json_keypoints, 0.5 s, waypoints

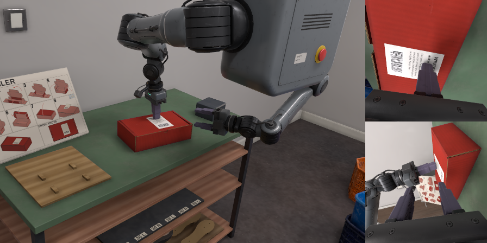R 362 -99 131, 91 41 -8, -9 1 -100, 50. L 534 -25 86, -2 -13 -99, 99 -11 0, 0. Base. Camera -528 834 707, 66 -63 -42, -66 -75 9
{"right": {"points": [253.0, -148.2, 140.1, 364.9, -98.8, 165.5, 358.6, -98.2, 95.8]}, "left": {"points": [536.2, -8.7, 204.6, 544.1, -25.8, 85.7, 524.2, -23.6, 85.7]}, "base": [0.0, 0.0, 0.000]}

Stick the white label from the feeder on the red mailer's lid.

{"right": {"points": [252.5, -147.8, 140.1, 364.5, -98.5, 165.5, 358.2, -97.8, 95.7]}, "left": {"points": [488.9, -1.7, 206.3, 508.9, -21.2, 87.5, 465.2, -16.2, 87.5]}}
